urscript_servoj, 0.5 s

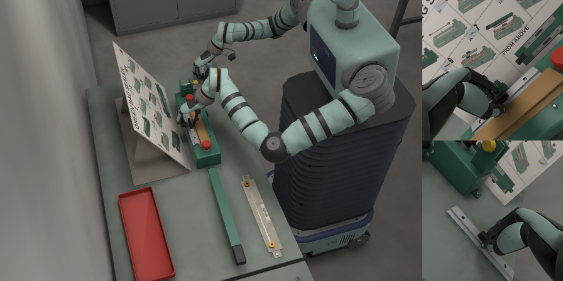R joints 7 40 -1 129 59 -100 57, 428 -306 24, 0 0 -100, 100 0 0, 3, tips 13 31 105, 16 46 106, 3 45 105. L joints 72 19 -56 90 64 -112 108, 547 -36 84, 0 -1 -100, -100 0 0, 22, tips 13 -23 105, 18 -57 106, 4 -57 105. Torso joints 214. Base. Camera 743 1011 1245, -16 -62 -76, -96 28 -3
servoj([0.1286, 0.6985, -0.0222, 2.2487, 1.0232, -1.7447, 1.0014]) # right
rq_move(247) # right
set_thumb([0.013, 0.031, 0.105]) # right
set_index([0.016, 0.046, 0.106]) # right
set_middle([0.003, 0.045, 0.105]) # right
servoj([1.2487, 0.3288, -0.9716, 1.5748, 1.1101, -1.9523, 1.8765]) # left
rq_move(187) # left
set_thumb([0.013, -0.023, 0.105]) # left
set_index([0.018, -0.057, 0.106]) # left
set_middle([0.004, -0.057, 0.105]) # left
set_torso([0.214])
set_base([0.000, 0.000, 0.0000])

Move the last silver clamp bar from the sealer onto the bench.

servoj([0.1325, 0.6977, -0.0256, 2.2509, 1.0236, -1.7515, 1.0085]) # right
rq_move(255) # right
set_thumb([0.014, 0.049, 0.098]) # right
set_index([0.016, 0.033, 0.101]) # right
set_middle([0.004, 0.040, 0.103]) # right
servoj([1.2450, 0.3329, -0.9715, 1.5805, 1.1096, -1.9526, 1.8772]) # left
set_thumb([0.013, -0.022, 0.105]) # left
set_base([0.000, 0.000, 0.0002])
